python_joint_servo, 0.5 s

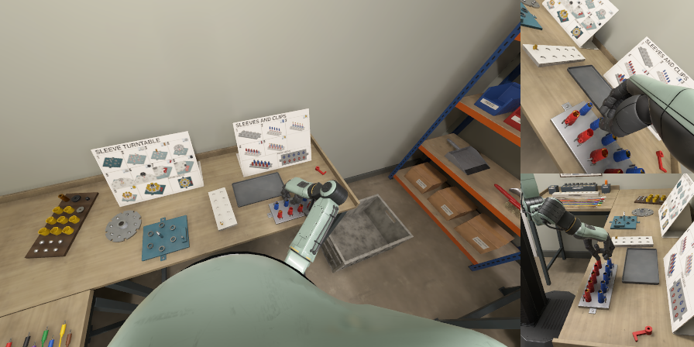R joints 51 13 97 42 -95 -65, 497 -288 107, 10 4 -99, 91 39 11, 10, tips 20 47 149, 31 76 150, 8 77 150, -13 49 75. Torso joints 761. Base. Head -17 52. Camera 102 -22 884, 59 -18 -79, -29 -96 0
arm.servo_j([0.899, 0.234, 1.691, 0.724, -1.655, -1.139])
arm.gripper.move(0.010)
arm.move_thumb(0.020, 0.047, 0.149)
arm.move_index(0.031, 0.076, 0.150)
arm.move_middle(0.008, 0.077, 0.150)
arm.move_ring(-0.013, 0.049, 0.075)
torso.move(0.761)
base.move(0.000, 0.000, 0.000)
head.move(-0.298, 0.908)

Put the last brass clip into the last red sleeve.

arm.gripper.move(0.039)
arm.move_thumb(0.020, 0.028, 0.149)
arm.move_index(0.031, 0.089, 0.150)
arm.move_middle(0.008, 0.089, 0.150)
arm.move_ring(-0.013, 0.049, 0.079)
